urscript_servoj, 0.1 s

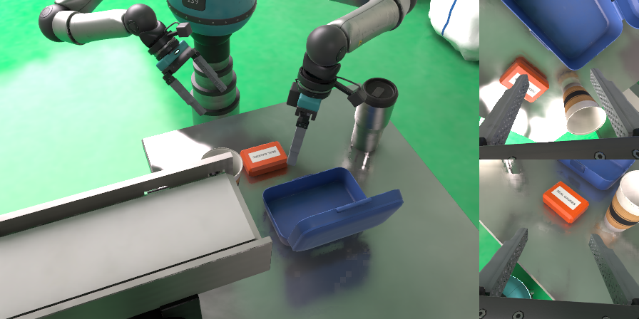R joints 62 25 -71 128 -115 62 11, 286 147 128, 6 75 -66, 100 -9 0, 80. L joints -29 96 37 106 98 -84 -62, 364 384 154, 18 -8 -98, 97 15 17, 80. Torso joints 185. Camera 1006 556 883, -59 -27 -76, -42 91 0
servoj([1.0796, 0.4441, -1.2331, 2.2279, -2.0112, 1.0805, 0.1834]) # right
rq_move(0) # right
servoj([-0.5087, 1.6724, 0.6455, 1.8580, 1.7097, -1.4737, -1.0755]) # left
rq_move(1) # left
set_torso([0.185])

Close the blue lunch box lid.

servoj([1.0822, 0.4427, -1.2316, 2.2273, -2.0079, 1.0823, 0.1840]) # right
servoj([-0.5713, 1.8010, 0.6864, 1.7011, 1.7101, -1.4798, -1.3898]) # left
set_torso([0.184])
